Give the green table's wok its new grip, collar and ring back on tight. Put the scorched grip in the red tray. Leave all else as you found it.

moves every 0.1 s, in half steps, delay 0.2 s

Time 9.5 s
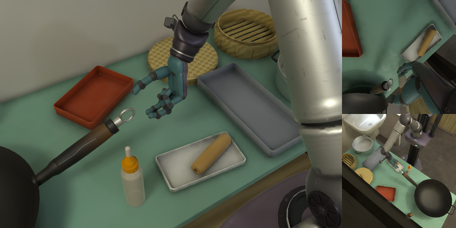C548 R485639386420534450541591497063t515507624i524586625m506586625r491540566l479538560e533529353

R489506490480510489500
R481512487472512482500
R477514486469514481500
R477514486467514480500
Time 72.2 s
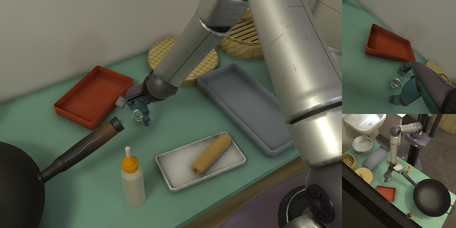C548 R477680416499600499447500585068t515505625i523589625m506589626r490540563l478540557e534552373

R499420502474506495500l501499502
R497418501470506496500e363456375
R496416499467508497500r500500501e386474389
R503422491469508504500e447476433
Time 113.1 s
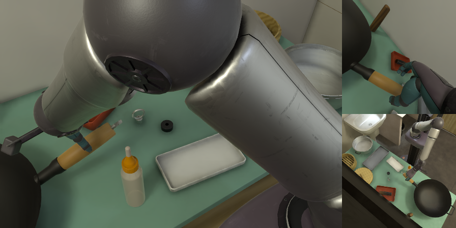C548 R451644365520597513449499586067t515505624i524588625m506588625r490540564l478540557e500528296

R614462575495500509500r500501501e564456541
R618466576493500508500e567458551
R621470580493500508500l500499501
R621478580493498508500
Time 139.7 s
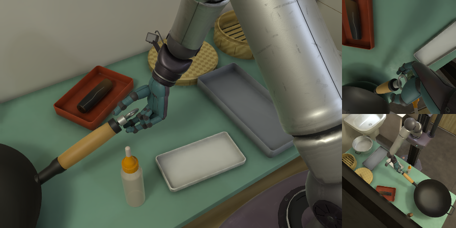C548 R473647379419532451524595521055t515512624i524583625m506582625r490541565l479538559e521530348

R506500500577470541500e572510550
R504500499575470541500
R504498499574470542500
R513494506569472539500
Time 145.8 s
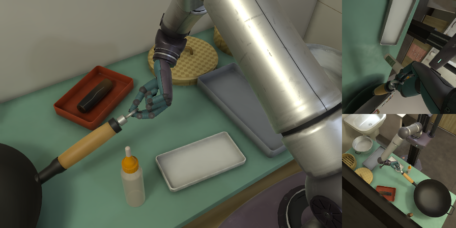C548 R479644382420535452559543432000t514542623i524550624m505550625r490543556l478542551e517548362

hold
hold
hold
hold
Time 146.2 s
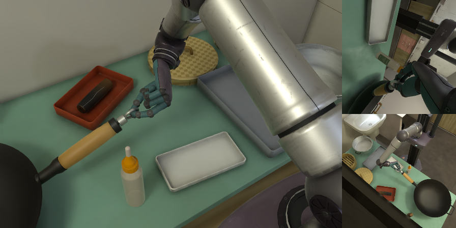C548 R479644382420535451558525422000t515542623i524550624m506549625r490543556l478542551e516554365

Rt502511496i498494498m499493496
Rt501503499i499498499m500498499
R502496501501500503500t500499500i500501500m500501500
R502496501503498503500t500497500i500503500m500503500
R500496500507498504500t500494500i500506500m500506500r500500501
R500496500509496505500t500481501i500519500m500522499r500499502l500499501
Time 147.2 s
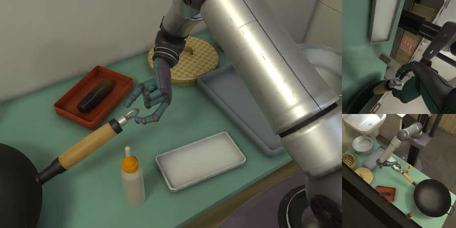C548 R479644383419534451558531425044t515519624i525577625m506580625r490541560l478540554e516553365

R503500499574470544500i500498501m500494502r500498504l501499504
R503498497593460555500l500500502
R503498499609454565500r500500502l500500501
R503496499616450567500r500501501
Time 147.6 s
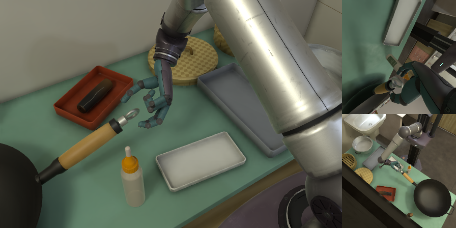C548 R479644383419533452557561445056t515512624i524583625m506583625r490539564l479539559e517546361

R504498499615452565500r500501501e557420450
R506498500610454561500e575436473
R507498498600460553500
R506498500591464548500
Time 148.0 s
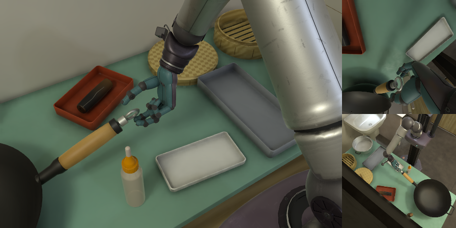C548 R479644383419532451533594506055t515512624i524582625m506582625r490540565l479539560e524531351

R506500500584468546500
R506500500578468544500
R505500498576470543500
R505500498574470542500e555532550
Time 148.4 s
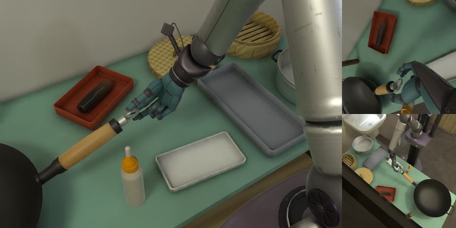C548 R479644383419533451498581558055t515512624i524582625m506582625r490540566l479539560e540526354

R504500499569472539500e519536543
R504498501552480528500
hold
R502498501514496507500
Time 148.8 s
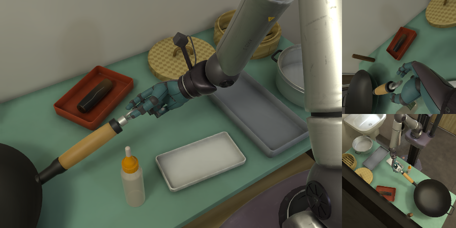C548 R479644382420534451475556579055t515512624i524582625m506582625r490540566l479539560e546530360

hold
hold
hold
hold
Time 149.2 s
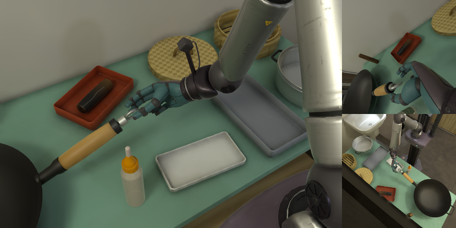C548 R479644383420534452470547583055t515512624i524582625m506582625r490540566l479539560e546532362

R501498498498500499500t500505500i500495500m500495500
R501498496501498503500e489502501
R501498496530486519500i500495500m500495500e490526522
R503500497563474539500t500504500i500495500m500495500
R504500499589462554500t500504500i500495500m500495500
R508500503600460560500t500504500i500495500m500495500
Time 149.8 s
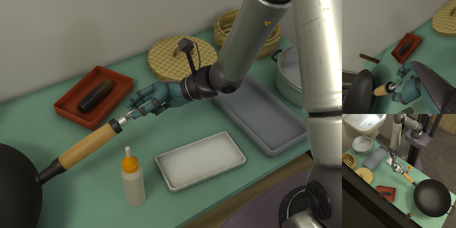C548 R479643382420534451465540585045t515516624i524577625m506577625r490540566l479539560e545535364

R509498503589466554500t500504500i500495500m500495500
R513496500568476542500t500504500i500495500m500495500
R509496499543484528500t500504500i500495500m500495500
R507498498524492517500t500504500i500495500m500495500
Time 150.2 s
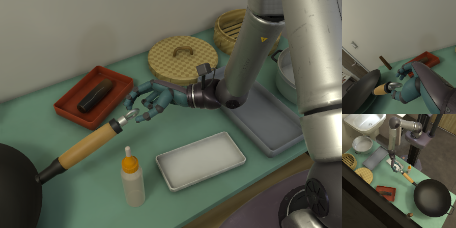C548 R480644383420535451444484581034t515521624i524570625m506570625r490540566l479539560e548548375

Rt500505500i500495500m500495500
Rt499505500i500495500m500495500
Rt499505500i500495500m500495500
Rt500505500i500495500m500495500
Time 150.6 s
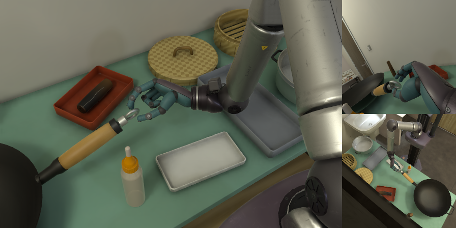C548 R481643383419534452442468575024t516526625i524565625m506565626r490540566l479539560e550552377

Rt500505500i500495500m500495500
Rt500505500i500495500m500494500
Rt500505500i500494500m500494500
R501498498t500505500i500494500m500494500
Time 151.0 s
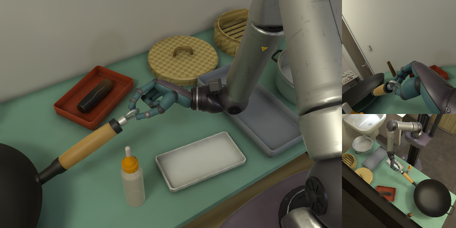C548 R481644383419534452442467575012t515532625i524559626m506558626r490540566l479539560e550552377

Rt500505500i500495500
Rt500505500m500500499
Rt501508497i498496498m500495497l500500499
R501498498498500499500t502515494i497492496m499491495r500500497l500500497
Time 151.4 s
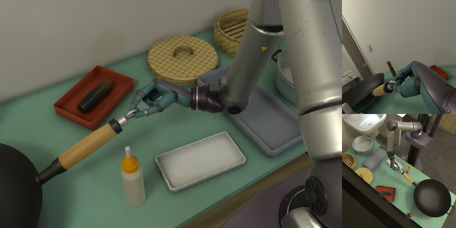C548 R481643383419534452442467575001t515536625i524553626m506553627r490540566l479539560e550552377

R501498498487504494500t502518492i497491496m499490495l501500497
R502498501474510485500t502515494i498493497m499492496r500500497
R502500501449522470500t502516494i498492497m500492496r500500497l501501498e483444464
R502500501428530456500t503518493i498491496m500490495l500500498
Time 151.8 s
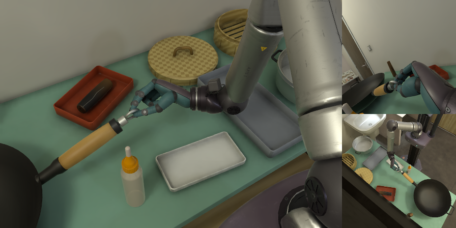C548 R480643383419534452442471576000t515539624i523551625m506552625r490540563l479539557e549551376

R503500499413536447500t503519492r500500497l500500498
R504500499408540443500i498491496r500500497l500500498
R504500499408540443500m498490495l500501498
R504500501411540444500
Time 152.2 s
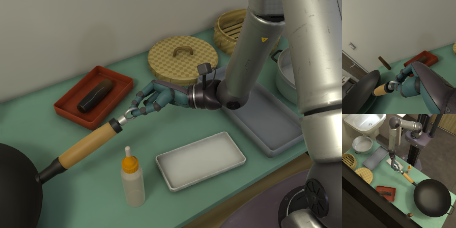C548 R480644383420534451453514587000t514541623i523550625m507551625r490540560l479540554e546538367

R506500502416538448500t504517493r500501498l500501498
R506500502420536449500
R506500502423534452500e448472448
R504500501423534452500r499501499l500501499
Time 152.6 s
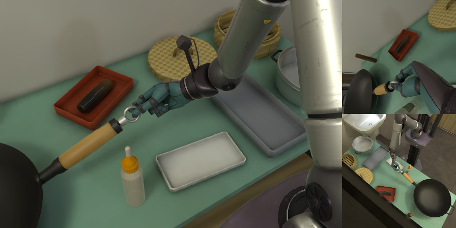C548 R480644382419533451478559577000t514541623i522550625m507550625r490540558l478541552e543530359

R504500501419534451500
R504500501414536447500
R504500499409538444500r500502499
R505500498404540440500
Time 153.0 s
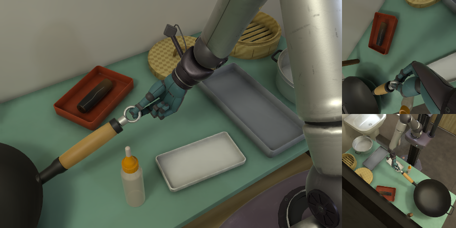C548 R480644382419533452508588547000t514542623i522550625m506550625r490541556l478542551e535526351

R505500498403540439500
R505498498400542440500e440574541
R505498498400542440500
R504498495400542440500
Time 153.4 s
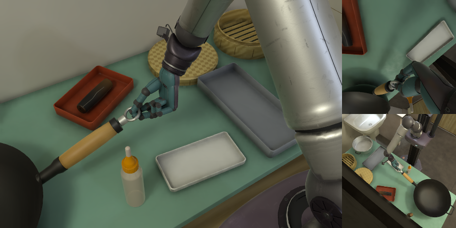C548 R480644383419534452543589489000t514542623i522550625m506550625r490543556l478542551e521534353

R503496497399540442500
R503496497412534449500
R503496497429528461500
R503496497454518474500t504515494m499490494
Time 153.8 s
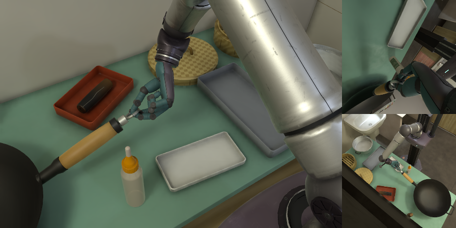C548 R480644382419534453558552438000t514542623i522550625m506550625r490543556l478542551e516548362

hold
R503496499t503517493i498491496
Rt502516493m497492495
Rt501511496i499494498m497494497
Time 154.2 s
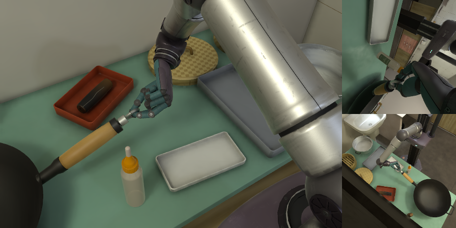C548 R480644382419535452557526422000t516542623i523550625m508550625r490543556l478542551e516554365

hold
hold
hold
hold
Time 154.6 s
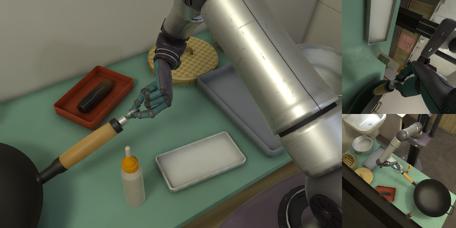C548 R480644382419534452557525422000t515543623i523551625m506550625r490543556l478542551e516554366

R503494499
hold
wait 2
Rt501509497
Rt500504499i500497499m500497499
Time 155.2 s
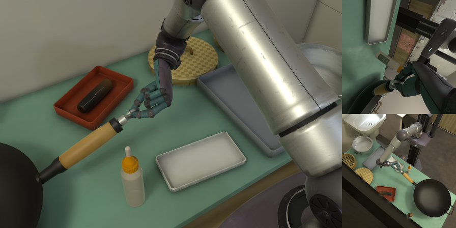C548 R480644382419534452557525422000t514542623i523551625m506551625r490543556l478542551e516554366

R502496501501500503500t500499500i500501500m500501500
R502496501503498503500t500498500i500503500m500503500
R502496501505498504500t500496500i499504500m500504500
R502496501509496505500t500486501i501515500m500515499r500499502l500499501
R502496501514494509500t500474501i500528498m500527498r500498506l501498505
R502498501521492512500t500476501i499528497m500533496r500499505l500498504
R503500499533486520500t500484500i499519498m499521498r500499503l501498504
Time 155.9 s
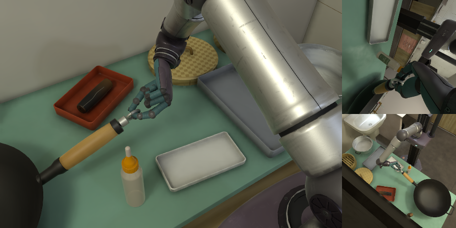C548 R479644382419534452558529423014t515533624i524562626m507562626r490542557l478541551e517553365

R503500499549480530500i500504501m499505501r500498504l501498503
R503498499574470544500i501498502m500496502l501499503e505428449
R503498499595460556500t501498500m500495501r500499503
R503498499609454563500r500500502
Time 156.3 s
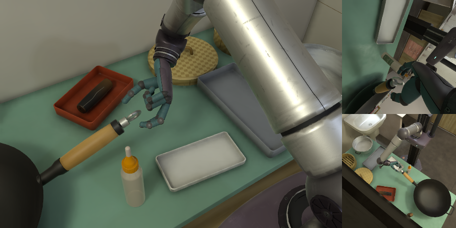C548 R479644383419533452558549436057t514513624i523585625m506587624r490540563l479538557e517546361

R503498499617452566500i500499500m500498500l500500501
R503496499613452564500r500501501
R506498500610454561500r500501501l500501501
R506498500600460553500
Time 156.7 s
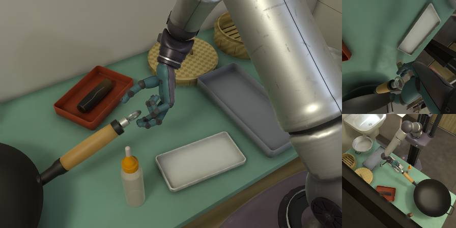C548 R479644383418532452546587481056t515511624i524583625m506583625r490539565l479538558e521535353

R507500498591464548500
R507500498582468543500
R507500498577470541500
R504500499574470542500
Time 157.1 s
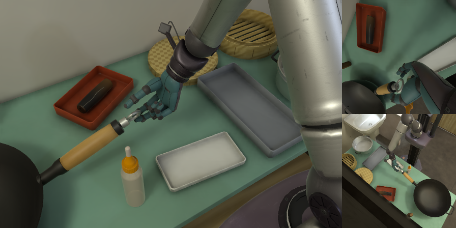C548 R479643383419532452513591539055t515511624i524582625m506582625r490540566l479539559e533526351

R504500499574470542500
R504498501571472539500e525536545
R504498501553480529500
hold
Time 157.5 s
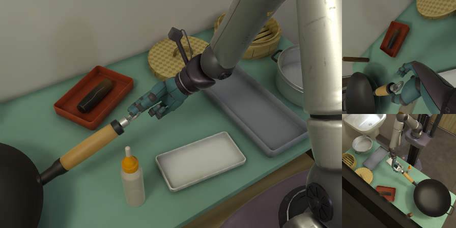C548 R479644382419533451481564574055t515511624i524582625m506582625r490540566l479539559e546530359

hold
hold
hold
R503500499502500501500
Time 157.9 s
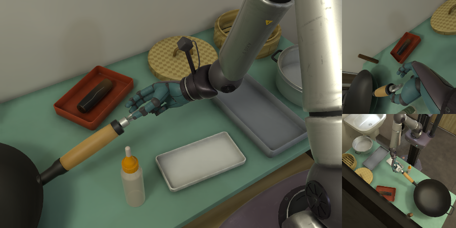C548 R479643383419534452471548583055t515511624i524582625m506582625r490540566l479539559e546532361

hold
hold
hold
hold
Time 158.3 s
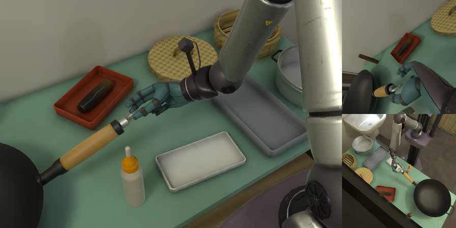C548 R480644383419534452471547583055t515511624i524582625m506582625r490540566l479539559e546532361

hold
R501498498
R499500497
hold
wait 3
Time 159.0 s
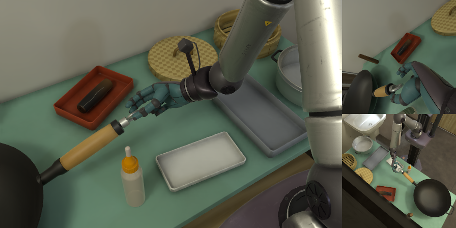C548 R479644383419534452471547583055t515511624i524582625m506582625r490540566l479539559e546532362

R513498494
R521498488500502500500
R521498488
hold
hold
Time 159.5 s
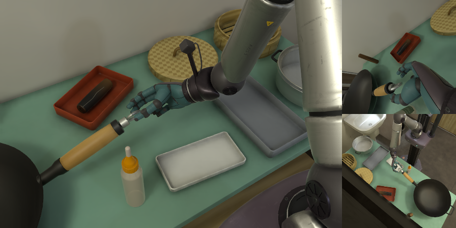C548 R481644382419534453471547584055t515511624i524582625m506582625r490540566l479539559e546531361

hold
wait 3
Rt500505500i500495500m500496500
R503498499503498503500e491504501
R502498501531486519500t500505500i500495500m500495500e490528524
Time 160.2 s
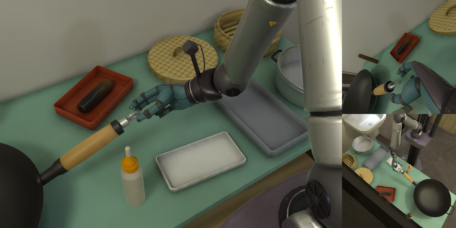C548 R482644381419534453471547584055t515511624i524582625m506582625r490540566l479539559e547531361

R502498501565472539500t500504500i500495500m500496500
R501500503593462555500t500504500i500495500m500496500
R503498503604458561500t500504500i500495500m500496500
R504498501591466555500t499504500i500495500m500496500
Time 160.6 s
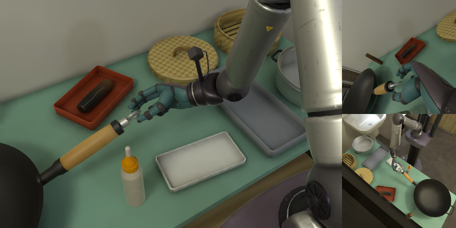C548 R482644381419534452459527587043t515517624i524575625m506576625r490540566l479539559e546534364

R504498499570474543500t499504500i500495500m500496500
R503498497545484528500t500504500i500495500m500496500
R501498498526490515500t500504500i500495500m500496500
R501498498t500504500i500495500m500496500
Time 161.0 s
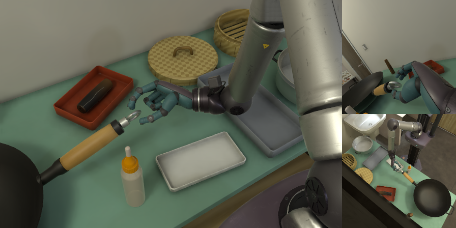C548 R482644382419534453443473578032t515522624i524569625m506571625r490540566l479539559e549549375

Rt500504500i500495500m500496500
Rt500504500i500495500m500496500
Rt500505500i500495500m500496500
Rt500505500i500495500m500496500
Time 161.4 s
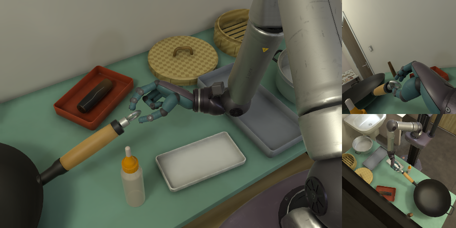C548 R482643382419534453442465574022t515527624i524562625m506566625r490540566l479539559e550552377

Rt500505500i500494500m500496500
Rt500505500i500494500m500496500
Rt500505500i500494500m500496500
Rt500505500i500495500m500496501
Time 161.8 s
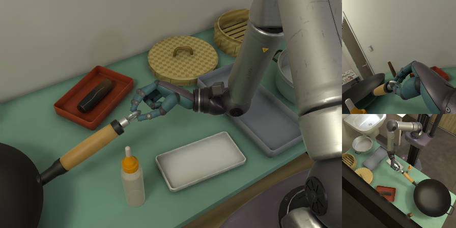C548 R482643382419534453442465574009t515533624i524555626m506560625r490540566l479539559e550552377

Rt500505500i500498499m500496500
Rt500505500m500495500
R501498498498502499500t500500499m500494500
R501500498487506494500t500506498i499495498m500499499
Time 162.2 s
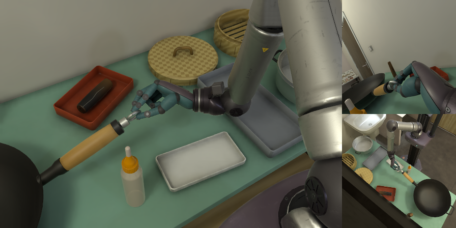C548 R482643382419534453442465574002t515537625i524552626m506556625r490540566l479539559e550552377

R501500498472512484500t501515495i498492497m500497497r500500498l500500498
R501500498449522470500t502523491i497490496m499494495r500500497e485444465
R500500500426530458500t503525490i497490496m499492496r500500497l501500497
R502502501412536449500r500500497
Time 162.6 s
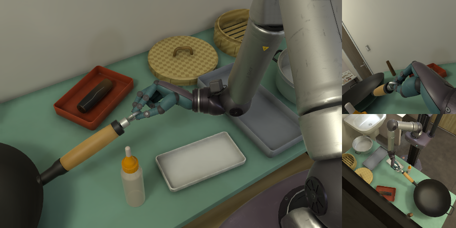C548 R481644382419534453444474578000t514537625i524549625m506553624r490540565l478539558e549551376

R503502499405540444500t506522492r500500497l501501498
R503502499407540445500t506522491r500500497l501501498e465412416
R503500499409540445500
R503500499414538449500r500500497l500500498
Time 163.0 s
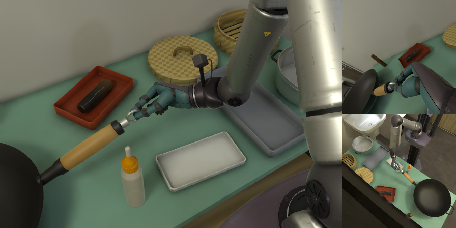C548 R481644382419534452460527587000t513538624i523548625m506553625r490540561l479540555e546538367

R502498501419536451500
R502498501425534455500t507522491m500491495r500501497l500500498
R501498503425534455500
R502498501423534454500
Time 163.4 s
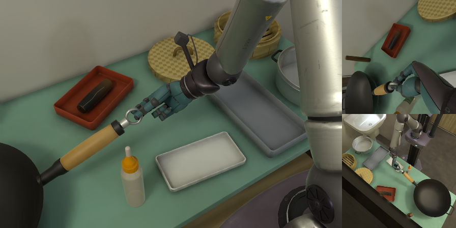C548 R481644381419533452489572569000t512539624i523548625m506553625r490540558l479540553e542528356

R502498501418534451500t509521492r499501499l500501499
R503498499411536446500
R504500499406540442500
R505500498402542441500t510519493i497490496m498491495r500502499l500501499
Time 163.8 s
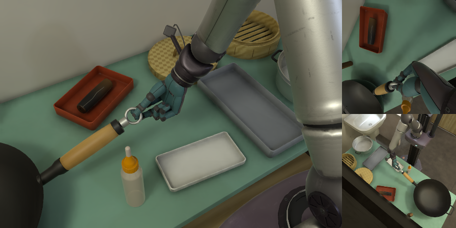C548 R481644381418533453522594527000t512542623i524548625m507553624r490542557l478541552e531527350

R505498498400542440500
R505498498398542440500e446582551
R503498497397540442500
R503496497397540442500t510518492i495489495
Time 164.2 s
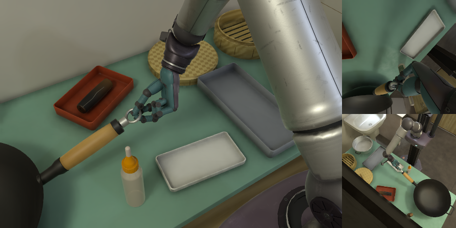C548 R481644381418534454550581471000t512542623i525549625m507553624r490543556l478542551e521535354

R503496497408536447500t510515494i496490496m499492496
R503496497424530457500t510512496i497491497m499493497
R503496497447520471500
R503496499469512485500
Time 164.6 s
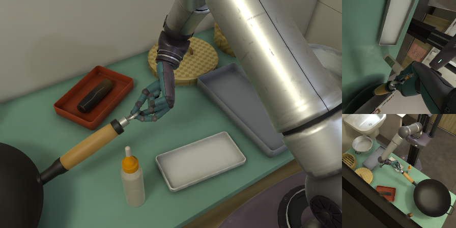C548 R481644381419535453558538428000t514542623i524550626m507553624r490543556l478542551e517549363

Rt509513495m499494497
hold
hold
hold
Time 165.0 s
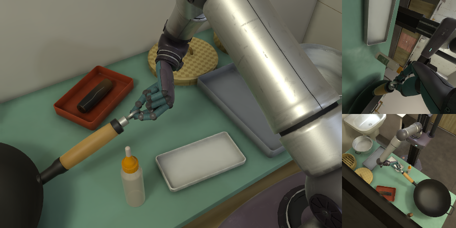C548 R481644381419534453556524421000t514541624i524549625m507552624r490543556l478542551e517553366

hold
hold
hold
R504494499
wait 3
Rt507510497i498493498m499496498
R504496499502500501500t502503499i499498499m500499499
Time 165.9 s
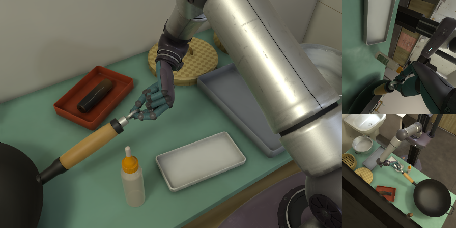C548 R481644381419534453556524421000t514541624i524549625m507552624r490543556l478542551e517553366

Rt500499500i500501500m500501500
R504496501503498503500t500496500i500503500m500503500
R502496501507498504500t500494500i500504500m500504500
R501496503509496505500t500483500i500518499m500516499r500498504l500498503
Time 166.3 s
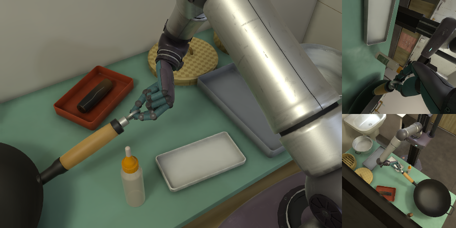C548 R481644381419535453556525421000t515540624i524552626m507554625r490543556l478542551e517553365

R502496501514494509500t500473501i499534498m500530498r500499503
R502498501521492512500t500478501i499524499m498530498r500498507l501498506
R500500500535486521500t500487500i499513500m499513500r500499504l501500504
R501500498550480528500m499500501r500500504l500500502
